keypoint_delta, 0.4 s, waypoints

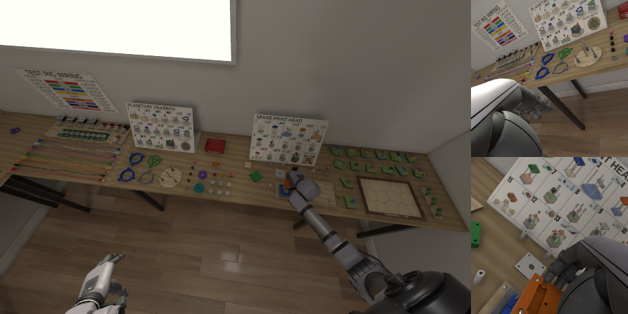R 294 858 362, -1 100 2, 7 -1 100, 53, tips 15 12 124, 24 80 125, 5 80 125, -14 80 122, -34 75 110. L -380 690 -34, 0 100 0, 47 0 -88, 96, tips 15 12 123, 26 -105 124, 5 -106 125, -16 -106 122, -40 -102 103. Base. Head -28 58. Camera 961, 0 85 53, 100 0 0

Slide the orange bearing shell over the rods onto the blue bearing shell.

R500530500501500514500501485t501518497i499491499m500494499r500498500l500500500 L500500500 B500500500 E502500
